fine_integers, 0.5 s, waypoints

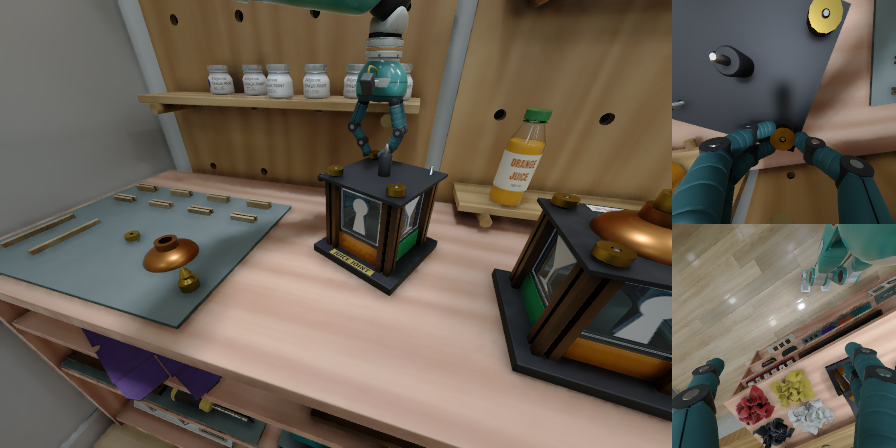R 270 -326 386, 0 0 -100, 0 100 0, 126, tips 0 -75 146, 12 74 147, -12 74 147. L 574 356 183, 0 0 -100, -29 96 0, 17, tips 0 18 145, 12 -17 146, -12 -16 146. Base. Head 45 32. Camera 172 63 318, 60 60 -53, 71 -71 0
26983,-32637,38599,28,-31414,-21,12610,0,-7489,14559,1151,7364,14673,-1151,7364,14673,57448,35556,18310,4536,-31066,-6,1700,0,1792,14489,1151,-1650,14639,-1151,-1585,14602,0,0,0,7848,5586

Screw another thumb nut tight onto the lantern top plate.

26986,-32584,38664,-1,-31433,8,12610,0,-7487,14560,1152,7360,14675,-1151,7360,14675,57364,35507,18343,-6751,-30680,-8,1880,0,1968,14501,1152,-1804,14647,-1152,-1731,14609,-39,66,1,7827,5592
